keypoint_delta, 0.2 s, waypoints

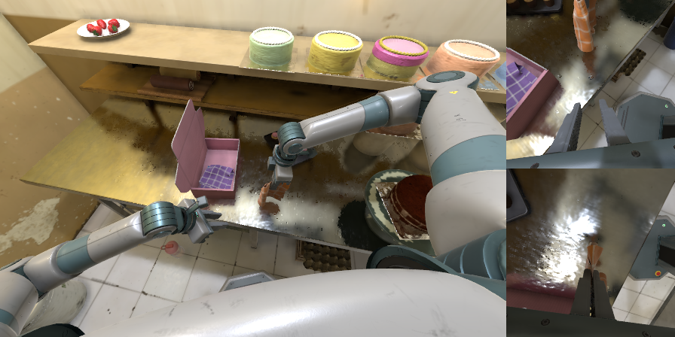R 80 624 363, -10 99 0, 0 0 -100, 3. L -116 654 236, 41 86 30, 59 0 -81, 33. Base. Head -12 54. Camera 761, 0 81 58, 100 0 0

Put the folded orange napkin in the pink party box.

R497497499507501495507501504 L495501496498501499499501499
